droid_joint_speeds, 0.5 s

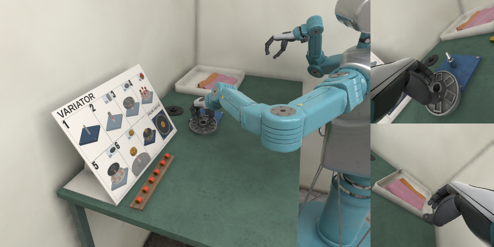R joints 72 30 -26 135 36 -112 42, 533 -170 204, 34 5 -94, 93 15 35, 24, tips 15 27 124, 21 66 125, 4 66 125. L joints 82 86 -73 119 67 -41 40, 541 355 47, 14 -19 -97, -99 8 -15, 40, tips 15 -21 124, 21 -76 125, 4 -76 125. Torso joints 160. Base. Camera -22 1084 565, 58 -64 -50, -74 -67 0

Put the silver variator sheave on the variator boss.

[0.00, 0.00, 0.00, 0.00, 0.00, 0.00, 0.00, 0.75, 0.000, 0.000, 0.000, 0.000, 0.000, 0.000, 0.000, 0.000, 0.000, -0.03, -0.01, -0.01, 0.00, -0.05, 0.03, 0.04, 0.58, 0.000, 0.005, 0.000, 0.000, 0.000, 0.000, 0.000, 0.000, 0.000, 0.000, 0.000, 0.000, 0.000]
